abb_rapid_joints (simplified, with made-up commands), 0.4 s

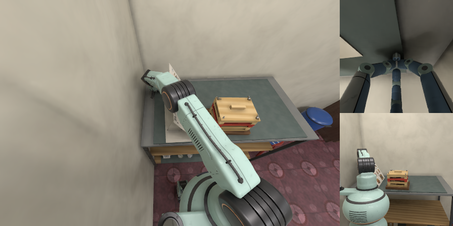R joints -26 73 46 -33 37 -1, 733 277 28, 50 -9 -86, 58 77 25, 8, tips 0 -9 145, 8 6 145, -15 9 147. Torso joints 319. Base. Camera 38 206 737, 54 -3 -84, -5 -100 0
MoveAbsJ [-25.8,72.7,45.6,-32.8,37.2,-1.2], v10, fine, tool0;
g_MoveTo 7.8;
Set_thumb [0.0,-8.8,144.8];
Set_index [7.9,5.6,144.7];
Set_middle [-14.8,8.8,146.9];
Set_torso [318.6];
Set_base [0.0,0.0,0.0];

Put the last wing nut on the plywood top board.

g_MoveTo 0.0;
Set_thumb [0.0,2.2,139.3];
Set_index [3.3,1.0,141.9];
Set_middle [-17.0,9.1,146.9];
Set_base [0.1,0.0,0.0];
